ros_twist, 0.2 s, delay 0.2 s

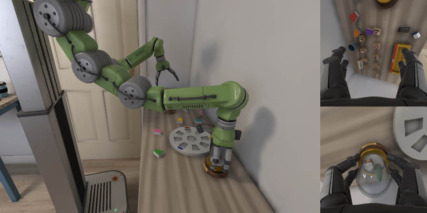R 555 -465 894, 0 0 -100, 47 88 0, 57, tips 20 -36 146, 18 37 146, -18 36 146, -18 -37 146. L 567 197 1001, 31 0 -95, -93 22 -30, 126, tips 18 74 147, 18 -74 147, -18 -74 147, -18 74 147. Base. Camera 222 -845 1321, 25 87 -43, 96 -27 2

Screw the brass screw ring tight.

right_twist: {linear: {x: -0.001, y: -0.001, z: 0.004}, angular: {x: 0.03, y: 0.01, z: -2.05}}
right_gripper: {position: 0.042}
right_thumb: {thumb_x: 0.000, thumb_y: 0.000, thumb_z: 0.000}
right_index: {index_x: 0.000, index_y: 0.000, index_z: 0.000}
right_middle: {middle_x: 0.000, middle_y: 0.000, middle_z: 0.000}
right_ring: {ring_x: 0.000, ring_y: 0.000, ring_z: 0.000}
left_twist: {linear: {x: 0.000, y: 0.000, z: 0.000}, angular: {x: 0.00, y: 0.00, z: 0.00}}
left_gripper: {position: 0.126}
left_thumb: {thumb_x: 0.000, thumb_y: 0.000, thumb_z: 0.000}
left_index: {index_x: 0.000, index_y: 0.000, index_z: 0.000}
left_middle: {middle_x: 0.000, middle_y: 0.000, middle_z: 0.000}
left_ring: {ring_x: 0.000, ring_y: 0.000, ring_z: 0.000}
cmd_vel: {linear: {x: 0.000, y: 0.000}, angular: {z: 0.00}}
